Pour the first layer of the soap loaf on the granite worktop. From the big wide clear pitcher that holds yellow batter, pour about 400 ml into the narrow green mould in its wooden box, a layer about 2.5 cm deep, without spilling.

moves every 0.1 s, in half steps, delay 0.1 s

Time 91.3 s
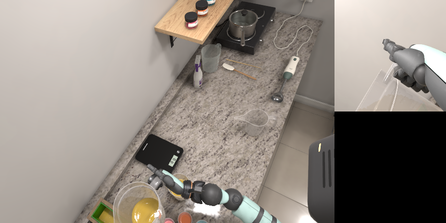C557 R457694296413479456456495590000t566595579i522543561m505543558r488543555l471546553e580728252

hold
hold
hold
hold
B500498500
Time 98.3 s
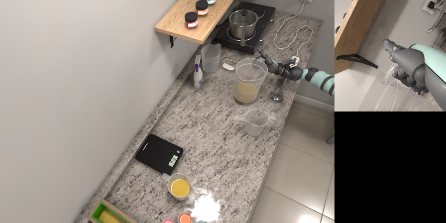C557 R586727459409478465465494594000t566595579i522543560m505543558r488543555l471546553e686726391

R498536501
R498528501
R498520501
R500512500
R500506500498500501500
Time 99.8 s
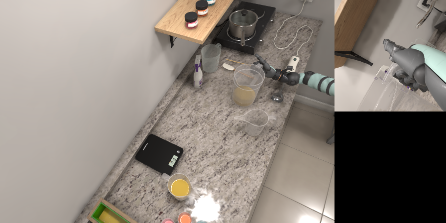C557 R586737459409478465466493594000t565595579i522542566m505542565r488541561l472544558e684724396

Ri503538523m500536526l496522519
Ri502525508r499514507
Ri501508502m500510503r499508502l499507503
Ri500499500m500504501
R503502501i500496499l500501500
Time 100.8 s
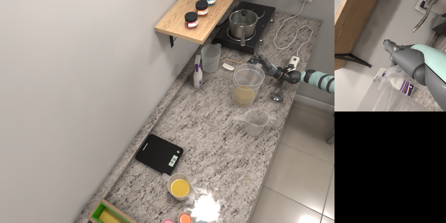C557 R589737464409478465466494594000t564596580i524580605m505584611r486578606l467568591e685723399

R533492539
R532484537
R526476531
R521468522
R511472513
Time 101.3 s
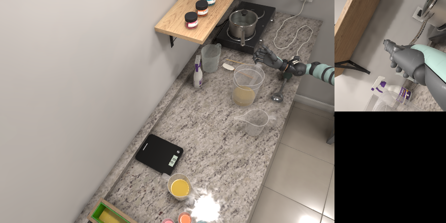C557 R598733473409478465466494594000t564596580i524580605m505584611r486578606l467568591e687719407

R506482506
hold
hold
hold
hold
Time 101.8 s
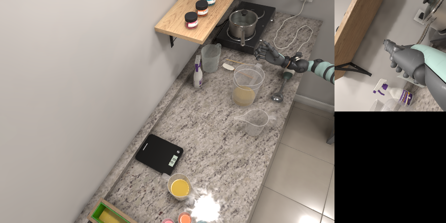C557 R599729474409478465466494594000t564596580i524580605m505584611r486578606l467568591e688720406

hold
R502500499
hold
hold
hold
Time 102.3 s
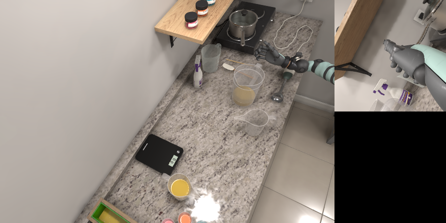C557 R599729474409478465466494594000t564596580i524580605m505584611r486578606l467568591e689720406

R499500498
hold
hold
hold
hold
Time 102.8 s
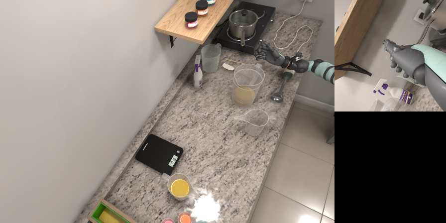C557 R599729474409478465466494594000t564596580i524580605m505584611r486578606l467568591e689720405

hold
hold
hold
hold
hold
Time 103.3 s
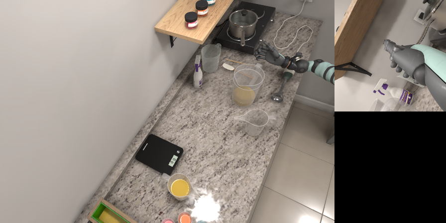C557 R599729474409478465466494594000t564596580i524580605m505584611r486578606l467568591e689720405

hold
hold
hold
hold
hold
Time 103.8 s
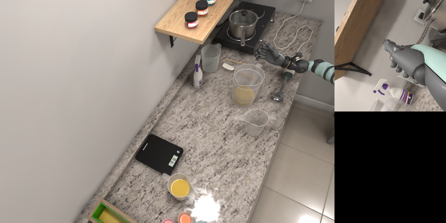C557 R599729474409478465466494594000t564596580i524580605m505584611r486578606l467568591e689720405

done
